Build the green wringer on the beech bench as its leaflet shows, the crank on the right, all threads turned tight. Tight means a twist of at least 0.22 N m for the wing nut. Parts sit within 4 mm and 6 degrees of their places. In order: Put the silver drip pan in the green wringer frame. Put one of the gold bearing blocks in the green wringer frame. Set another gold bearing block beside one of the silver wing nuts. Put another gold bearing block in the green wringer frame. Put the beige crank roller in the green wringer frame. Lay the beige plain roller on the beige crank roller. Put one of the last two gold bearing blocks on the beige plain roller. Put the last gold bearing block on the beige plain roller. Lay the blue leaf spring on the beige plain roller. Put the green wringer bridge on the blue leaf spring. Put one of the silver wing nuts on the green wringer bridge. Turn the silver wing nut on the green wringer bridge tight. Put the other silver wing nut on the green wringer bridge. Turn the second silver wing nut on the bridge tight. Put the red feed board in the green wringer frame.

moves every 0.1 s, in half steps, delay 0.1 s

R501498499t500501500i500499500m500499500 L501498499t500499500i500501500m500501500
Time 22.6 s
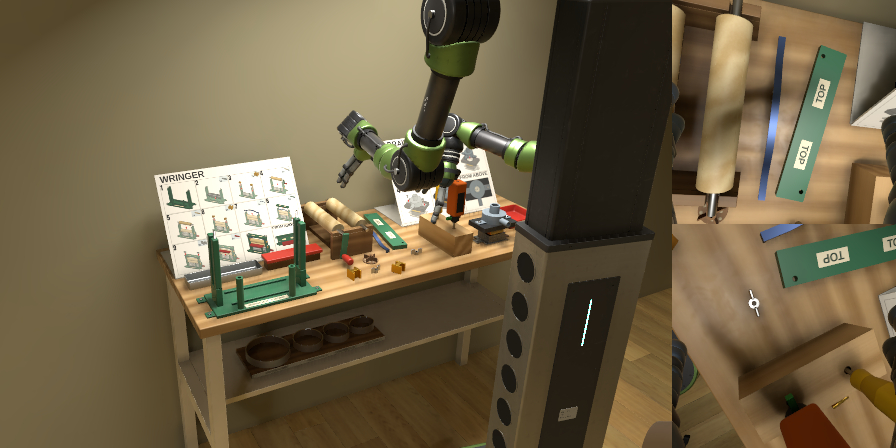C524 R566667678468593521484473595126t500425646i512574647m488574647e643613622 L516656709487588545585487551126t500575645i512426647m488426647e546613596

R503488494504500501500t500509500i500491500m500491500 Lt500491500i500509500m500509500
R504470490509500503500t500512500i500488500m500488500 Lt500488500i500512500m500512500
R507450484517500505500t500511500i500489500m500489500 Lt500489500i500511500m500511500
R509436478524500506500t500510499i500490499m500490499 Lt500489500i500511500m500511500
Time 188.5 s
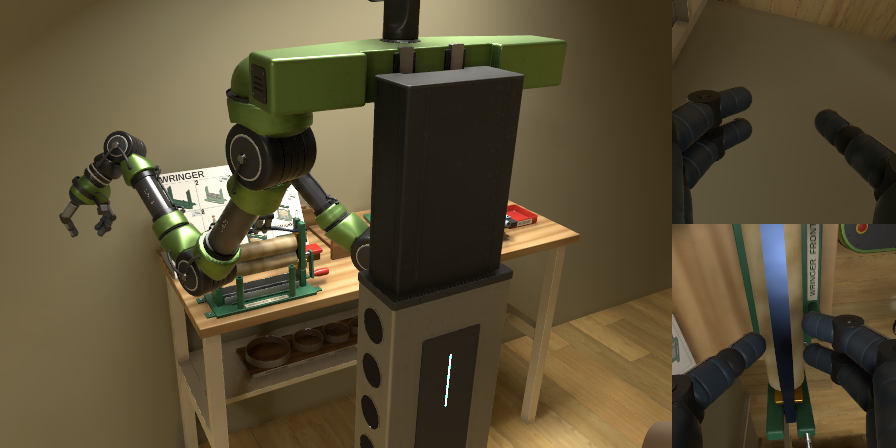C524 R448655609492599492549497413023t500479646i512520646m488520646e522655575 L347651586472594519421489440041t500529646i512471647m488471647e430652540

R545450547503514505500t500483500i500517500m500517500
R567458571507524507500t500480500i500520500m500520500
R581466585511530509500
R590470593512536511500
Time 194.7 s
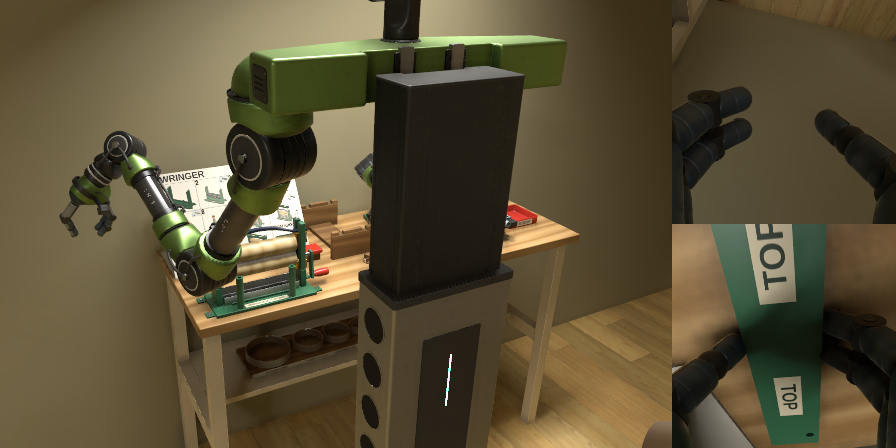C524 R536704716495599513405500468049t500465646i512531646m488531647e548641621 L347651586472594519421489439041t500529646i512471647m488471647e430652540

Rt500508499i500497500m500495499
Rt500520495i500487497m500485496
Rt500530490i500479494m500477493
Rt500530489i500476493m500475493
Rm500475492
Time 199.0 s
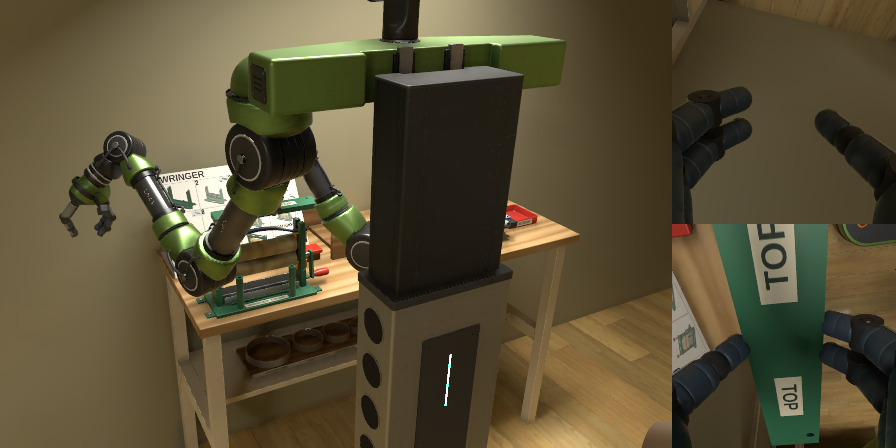C524 R452643605488599494546501411043t500469645i512530646m488530646e520654573 L347651586472594519421489439041t500529646i512471647m488471647e430652540

R495512486
R500506493
R502502496501500502500
hold
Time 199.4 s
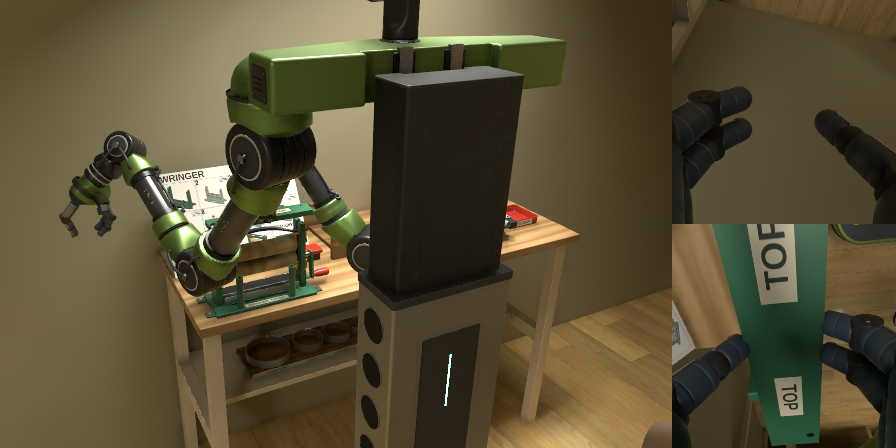C524 R450646602488599493547499412043t500469645i512530646m488530646e520655572 L347651586472594519421489440041t500529646i512471647m488471647e430652540

hold
hold
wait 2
R506494501
hold
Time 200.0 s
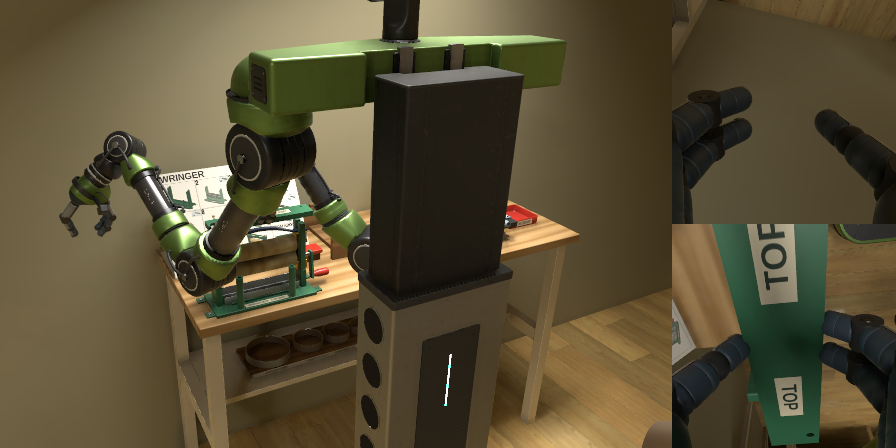C524 R450646602488599494547500412043t500469645i512530646m488530646e521655572 L347651586472594519421489440041t500529646i512471647m488471647e430652540

hold
hold
hold
R499496508499500498500
R494498519
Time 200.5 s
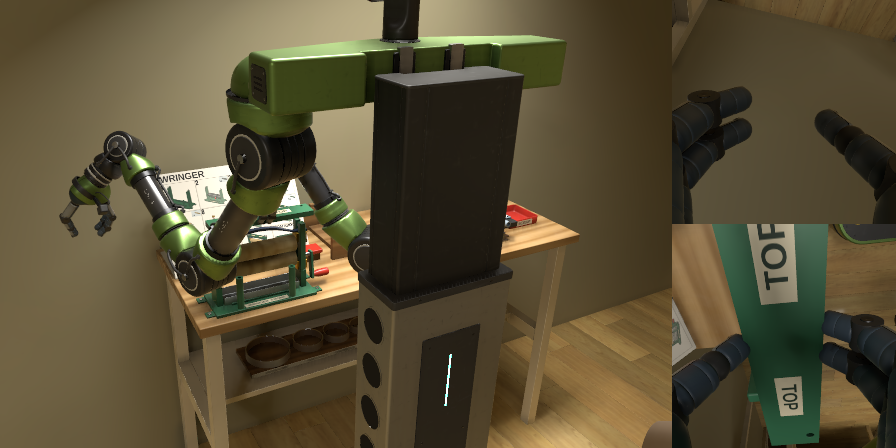C524 R450646603488599493547500412043t500469645i512530646m488530646e521655572 L347651586472594519421489440041t500529646i512471647m488471647e430652540

R490498527498498497500
R488500528
R488498525
R492498520499500498500
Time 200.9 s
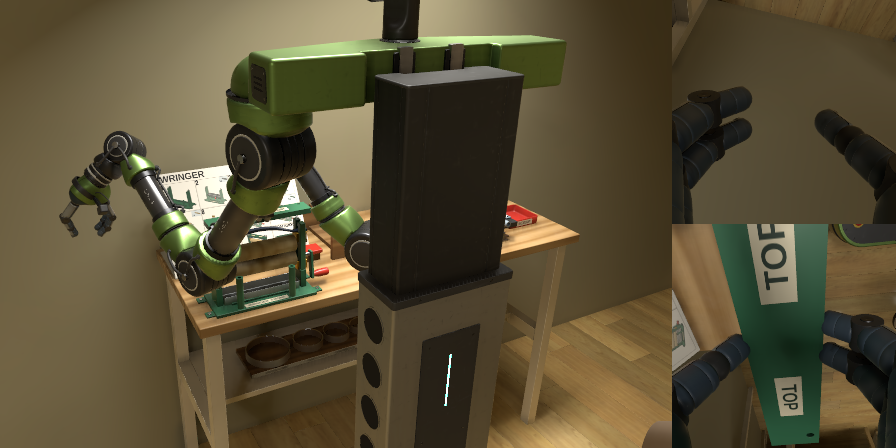C524 R448647607490599492548498412043t500469645i512530646m488530646e519653575 L347651586472594519421489440041t500529646i512471647m488471647e430652540

R496498512
R500500507
R502502503
R503506500
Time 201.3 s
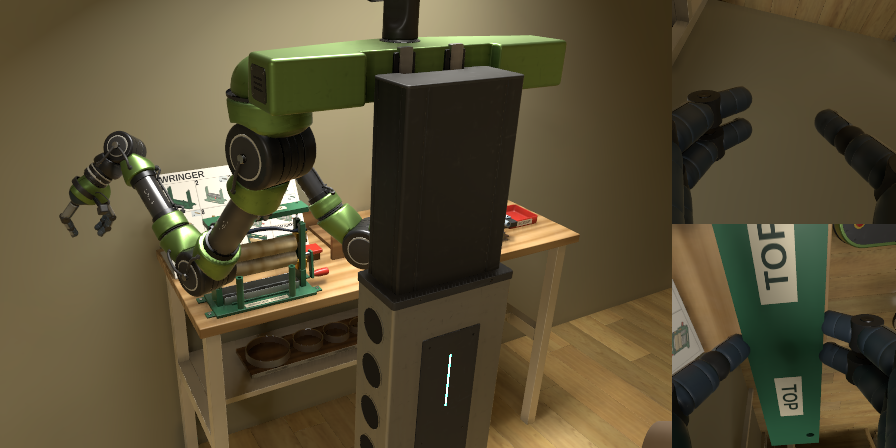C524 R447647609490599492548497412043t500469645i512530646m488530646e518653576 L347651586472594519421489440041t500529646i512471647m488471647e430652540

R503506500
R503508498
R503508498
R503508498
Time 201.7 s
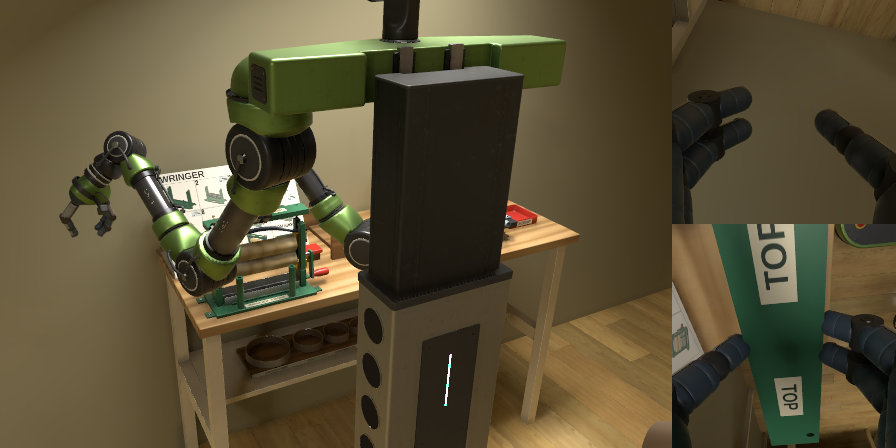C524 R447649609490599492548497412043t500469645i512530646m488530646e519653576 L347651586472594519421489440041t500529646i512471647m488471647e430652540

hold
hold
hold
R503506500
R503518500503500500500
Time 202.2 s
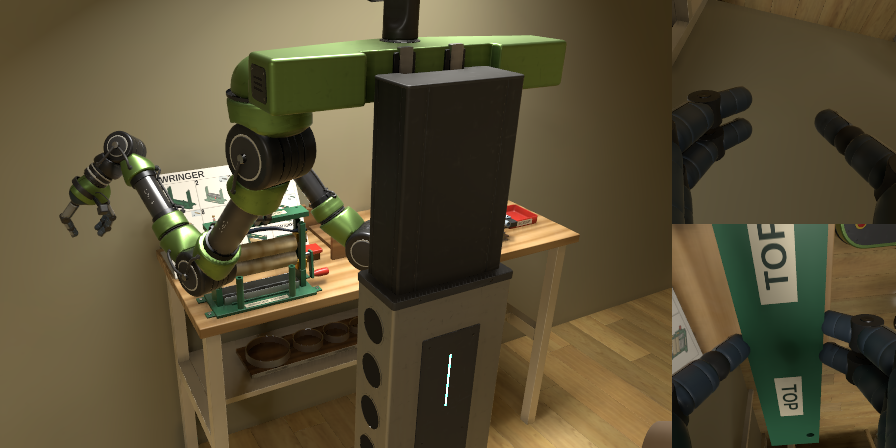C524 R447650609490599492548497412043t500469645i512530646m488530646e520654575 L347651586472594519421489440041t500529646i512471647m488471647e430652540

R504520499
R504516499
hold
hold
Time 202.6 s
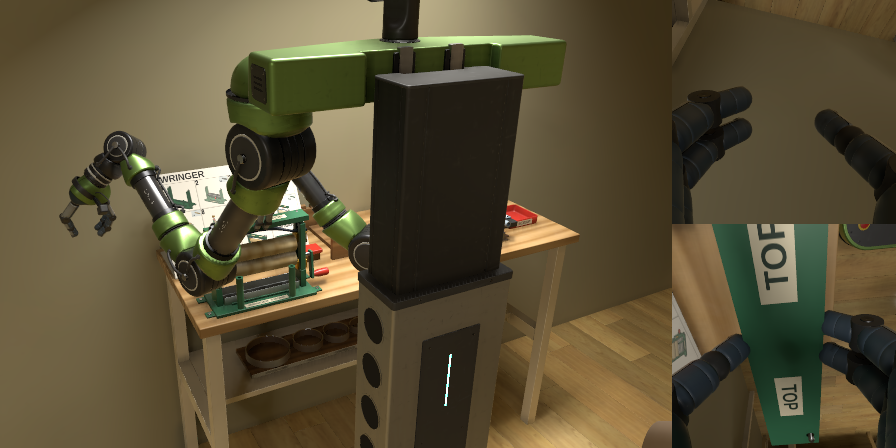C524 R447654609490599493548498412043t500469645i512530646m488530646e522655574 L347651586472594519421489440041t500529646i512471647m488471647e430652540

hold
R503496498
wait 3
R503498498t500522494i500482496m500480495
Rt500508499i500494499m500493499
Rt500499500i500501500m500501500
Rt500498500i500502500m500502500
R503500500t500497500i500503500m500503500
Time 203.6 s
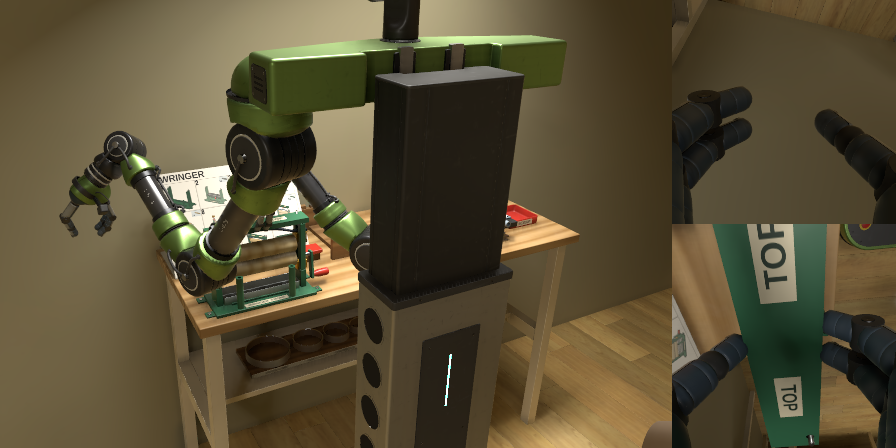C524 R447654609490599493548499412048t500467645i512532646m488532647e522655574 L347651586472594519421489440041t500529646i512471647m488471647e430652540

Rt500497500i500504500m500504500
Rt500493500i500506500m500507500
Rt500495500
Rm500504500
Ri500502500
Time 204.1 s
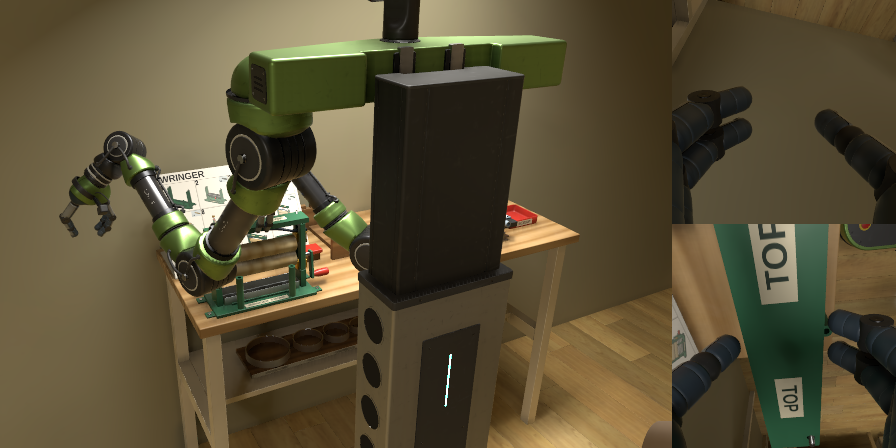C524 R447655609490599493548498412060t500461645i512537646m488538647e522655574 L347651586472594519421489440041t500529646i512471647m488471647e430652540

R503496498 Lt500495500i500504500m500505500
R503488498 Lt500494500i500505500
R504478499 Lt500494500i500505500m500505500
R508462504 Li500505500m500504500
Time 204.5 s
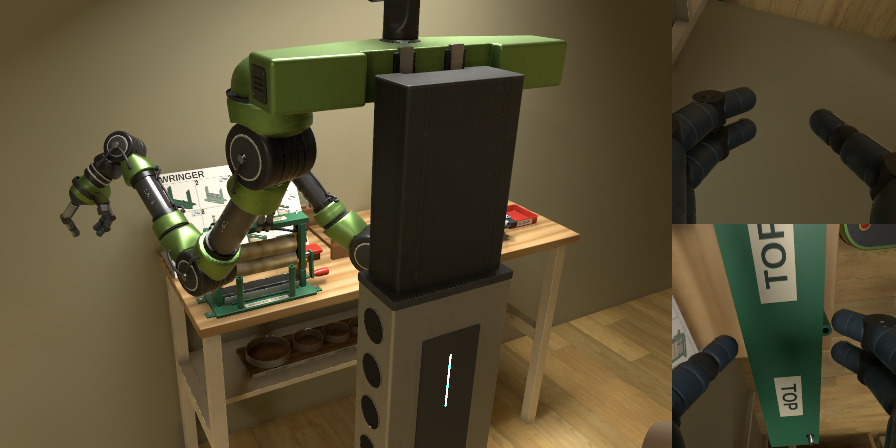C524 R447653609490599493548498412061t500461645i512539646m488539647e521655575 L347651586472594519421489440031t500524646i512475647m488476647e430652540

R514450512i500499500m500499500 Lt500496499i500502500
R535452536502508503500 Lt500492497i500505498m500506498
R558462559505514507500 Lt500500499i500502500m500501500
R581474580507524507500 Lt500502500
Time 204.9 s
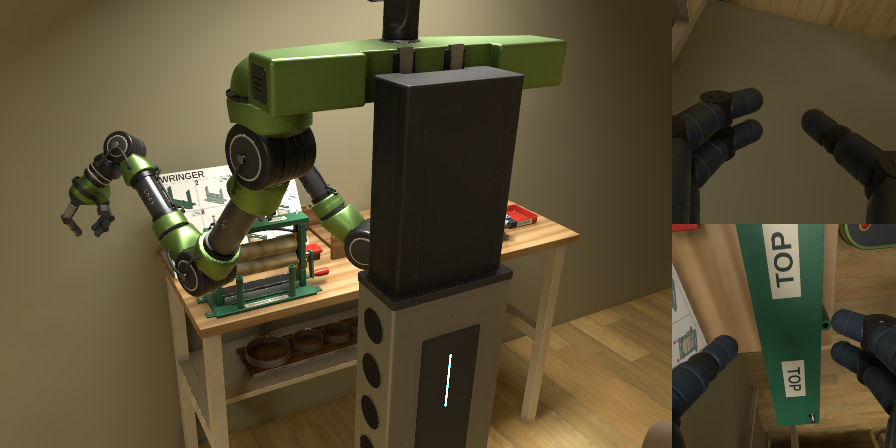C524 R451646614488599494545500411060t500461645i512538646m488538647e520653578 L347651586472594519421489440021t500518644i512480646m488480646e430652540

R591482592510528510500
R595484597512534511500 Lt500502501
R595486597514536510500
R595486594514538510500
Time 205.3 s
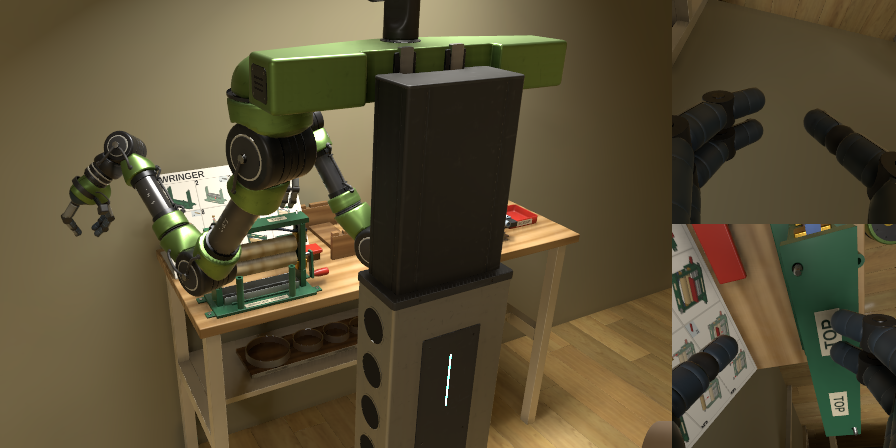C524 R466643631482598503528508404060t500461645i512538646m488538647e527656583 L347651586472594519421489440026t500522645i512479646m488479647e430652540

R595488594516538509500
R595488597517538510500
R595486597517538507500
R595486597517536507500
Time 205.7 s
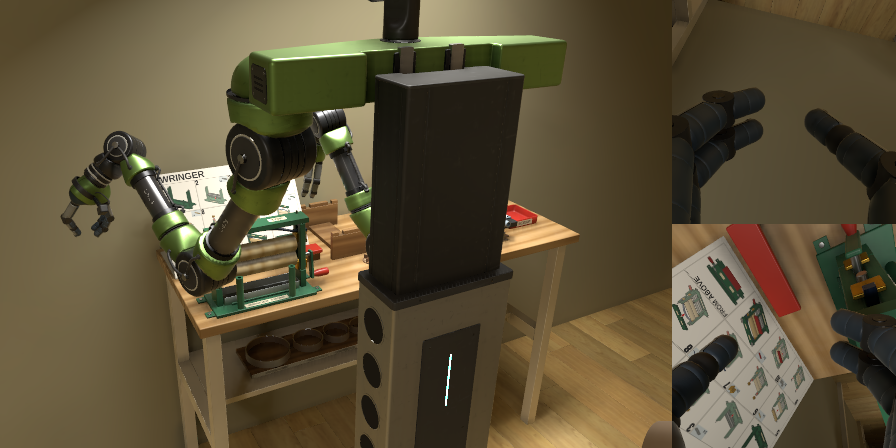C524 R481641648478596516505517402060t500461645i512538646m488538647e535658586 L347651586472594519421489440026t500522645i512479646m488479647e430652540

R594486596518534505500
R585488587515530504500
R576490577514526502500
R558492559510518503500
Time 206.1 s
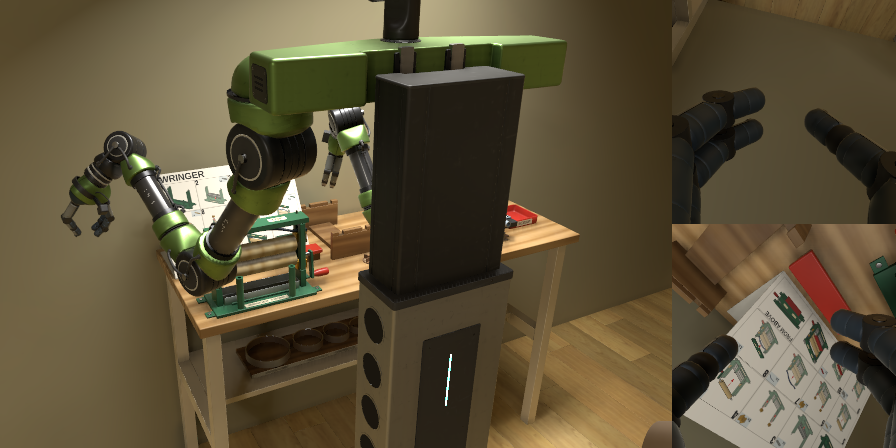C524 R496639663480594528487525404060t500461645i512538646m488538647e540659590 L347651586472594519421489440026t500522645i512479646m488479647e430652540

R545494544508512501500
R528494527
R515496511503504500500
hold
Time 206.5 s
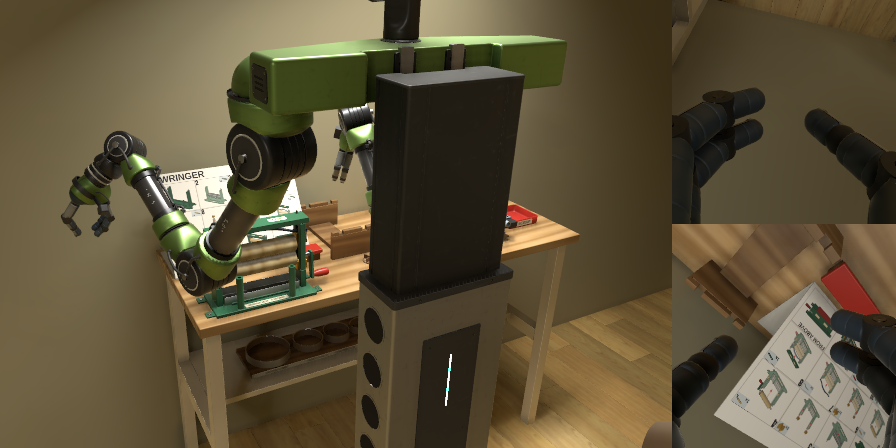C524 R501638669480593532482528406060t500461645i512538646m488538647e542659592 L347651586472594519421489440026t500522645i512479646m488479647e430652540

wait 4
R502500499 L504498499
hold
hold
hold
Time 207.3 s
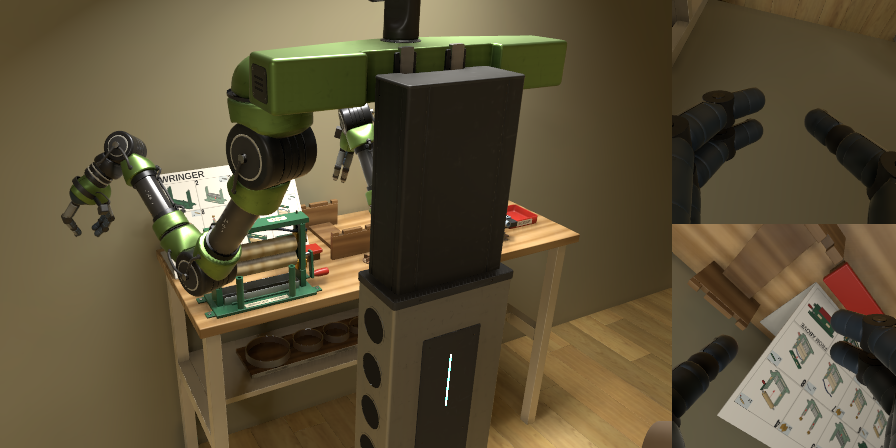C524 R501638669481593532481529406060t500461645i512538646m488538647e542659592 L348651586472594519421489440026t500522645i512479646m488479647e430652540

hold
B500495500
B500486500
R504500499500500500500 B500475500
B500465500
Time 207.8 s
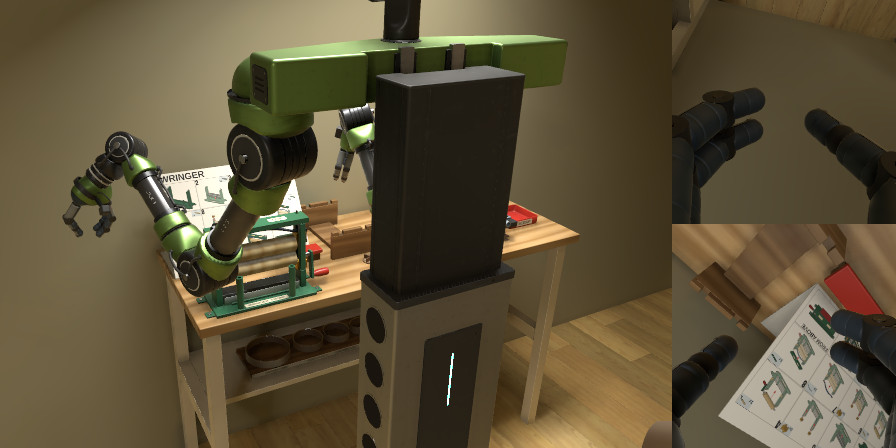C524 R503638670481593532481529406060t500461645i512538646m488538647e547659594 L350652587472594519421489439026t500522645i512479646m488479647e435652543

B500456500
B500449500
B500443500
B500438501
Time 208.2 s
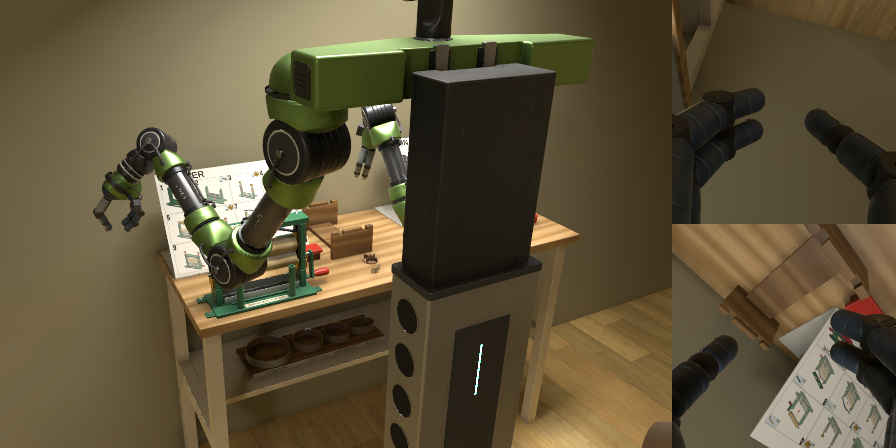C524 R522638680481593532481529406060t500461645i512538646m488538647e565659604 L368651597472594519421489440026t500522645i512479646m488479647e453652553

B500434501
R504498499 B500432500
B500431500
B500432500
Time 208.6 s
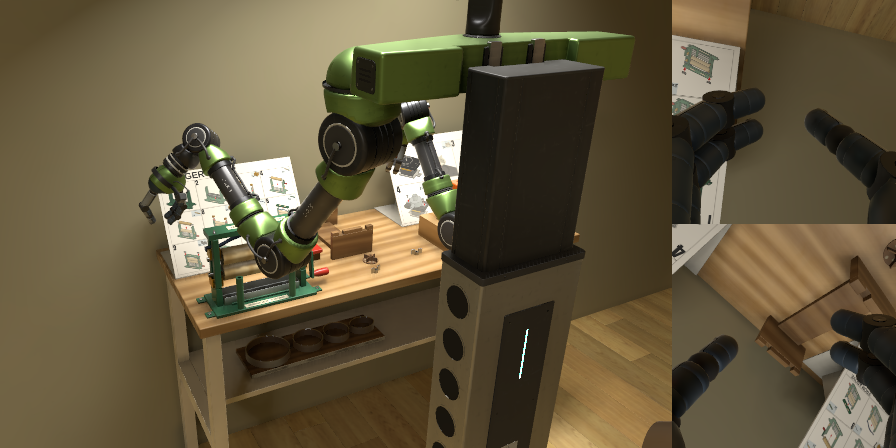C524 R546638694481593532481529406060t500461645i512538646m488538647e591659618 L393651610472594519421489439026t500522645i512479646m488479647e479652566

B500434500
B500438500
B500444500
B500451500
